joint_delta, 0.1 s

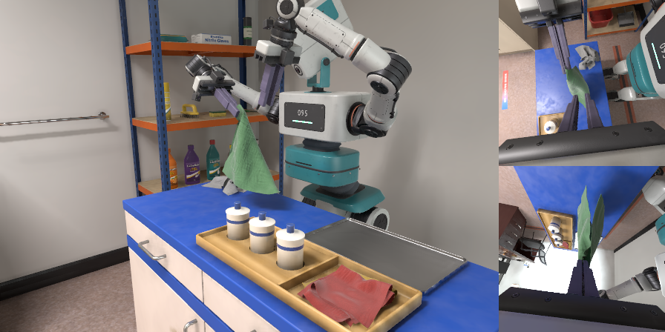R joints 126 35 -108 89 -18 55 -56, 462 27 300, -4 84 -55, -100 -5 -1, 2. L joints 124 36 -79 81 -52 104 -29, 426 122 335, 1 -36 -93, -100 -2 -1, 16. Torso joints 218. Base. Camera 1114 934 404, -59 -77 -24, -79 61 -1

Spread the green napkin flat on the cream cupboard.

R543467485465480542541498 L497521507511505487511507 B500500500
